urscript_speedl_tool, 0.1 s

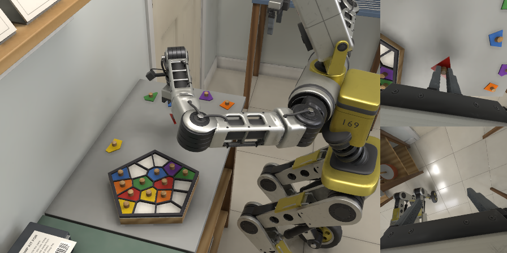R 347 749 1540, 0 100 0, 44 0 90, 110. L -40 809 1031, 0 100 1, 47 0 88, 15. Base. Camera 901, 0 64 77, 100 0 0

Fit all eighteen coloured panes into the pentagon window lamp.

speedl(in_tool([0.000, 0.000, 0.000, 0.00, 0.00, 0.00]), a=5) # right
rq_move(0) # right
speedl(in_tool([-0.067, -0.273, 0.002, -0.05, 0.04, 1.83]), a=5) # left
rq_move(255) # left
set_base([0.000, 0.000, 0.00])
